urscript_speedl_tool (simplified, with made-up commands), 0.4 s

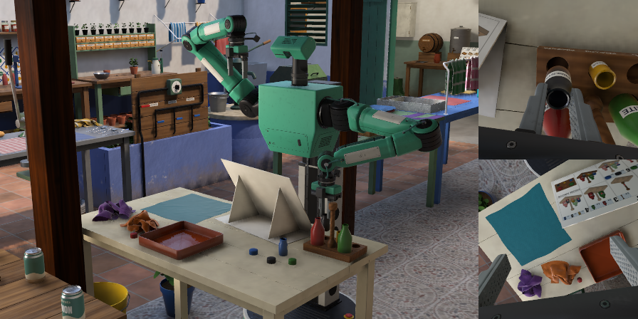R -8 266 2605, 3 100 3, 49 1 -87, 110. L 326 765 2241, 1 100 1, 70 0 -71, 24. Base. Camera 887, 0 24 97, 100 1 0

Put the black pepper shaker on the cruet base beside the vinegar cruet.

right: speedl(in_tool([0.000, 0.000, 0.000, 0.00, 0.00, 0.00]), a=5)
right: rq_move(0)
left: speedl(in_tool([0.000, 0.001, 0.015, 0.00, 0.00, 0.00]), a=5)
left: rq_move(255)
set_base([0.000, 0.000, 0.000])
